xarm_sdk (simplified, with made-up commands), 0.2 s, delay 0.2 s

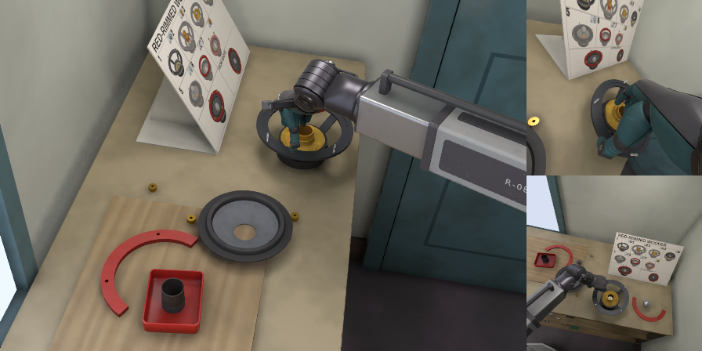R 685 -234 131, -3 2 -100, 53 -85 -3, 43, tips 15 5 121, 15 89 121, 6 37 87, -9 32 78, -18 32 70. Base. Camera 383 818 1059, 23 -68 -70, -92 -37 7
arm.set_servo_cartesian([684.7, -233.8, 130.7, -178.3, 1.0, 32.1])
arm.set_gripper_position(395)
arm.move_thumb(15.3, 4.8, 120.8)
arm.move_index(15.4, 89.4, 120.5)
arm.move_middle(5.8, 36.6, 87.1)
arm.move_ring(-8.6, 31.6, 78.5)
arm.move_little(-17.9, 32.3, 70.2)
base.move(0.0, 0.0, 0.0)

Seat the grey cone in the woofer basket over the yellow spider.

arm.set_servo_cartesian([681.7, -139.6, 122.0, -176.9, 0.4, -2.7])
arm.set_gripper_position(196)
arm.move_thumb(16.4, 20.6, 104.9)
arm.move_index(16.3, 73.4, 105.6)
arm.move_middle(5.8, 36.6, 86.9)
arm.move_ring(-8.6, 31.0, 77.4)
arm.move_little(-17.7, 32.6, 70.8)
